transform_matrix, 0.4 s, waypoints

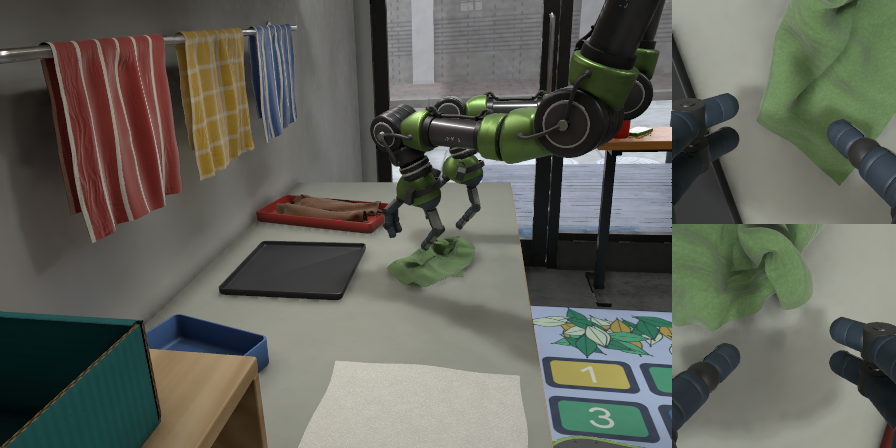R 474 -133 71, 31 20 -93, 92 19 34, 56, tips 0 -37 145, 12 36 147, -12 36 147. L 505 34 83, 24 -23 -94, -94 20 -29, 55, tips 0 36 145, 12 -36 146, -12 -36 146. Base. Camera 161 1120 515, 40 -85 -33, -91 -40 -6
right matrix: -0.241 0.921 0.307 0.474 0.963 0.187 0.195 -0.133 0.122 0.342 -0.932 0.071; gripper: 0.056; thumb: 0.000 -0.037 0.145; index: 0.012 0.036 0.147; middle: -0.012 0.036 0.147
left matrix: -0.252 -0.937 0.241 0.505 -0.954 0.199 -0.226 0.034 0.164 -0.287 -0.944 0.083; gripper: 0.055; thumb: 0.000 0.036 0.145; index: 0.012 -0.036 0.146; middle: -0.012 -0.036 0.146
base: 0.000 0.000 0.000

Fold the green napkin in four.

right matrix: -0.312 0.928 0.202 0.493 0.937 0.265 0.228 -0.097 0.158 0.261 -0.952 0.060
left matrix: -0.038 -0.988 0.147 0.533 -0.984 0.011 -0.177 0.027 0.173 -0.151 -0.973 0.060; gripper: 0.056; index: 0.012 -0.037 0.146
